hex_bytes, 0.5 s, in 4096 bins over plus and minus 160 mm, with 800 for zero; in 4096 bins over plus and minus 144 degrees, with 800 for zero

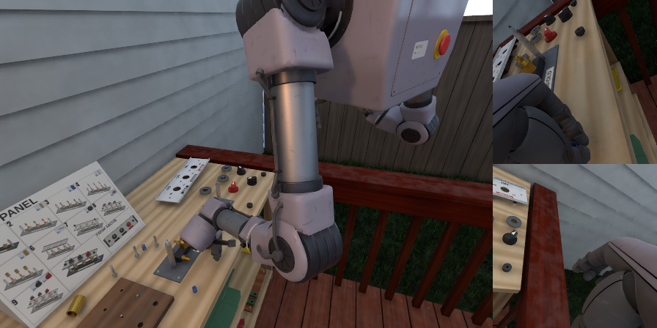R 249 400 1051, 0 100 0, -63 0 77, 96, tips 15 -12 123, 26 105 124, 5 106 125, -16 106 122, -40 102 103. L -122 653 573, 0 100 0, -2 0 -100, 2, tips 16 -36 124, 21 -49 125, 5 -56 126, -11 -41 61, -27 -38 56. Base. Camera 686, -2 49 87, 100 4 0

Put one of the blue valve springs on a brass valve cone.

8008008008008008000008008008008008008008008008008008008008008008007033755E28027FD86BFFF8008008008008008008008008007FE7EA7CD7FF7F17DD800800800
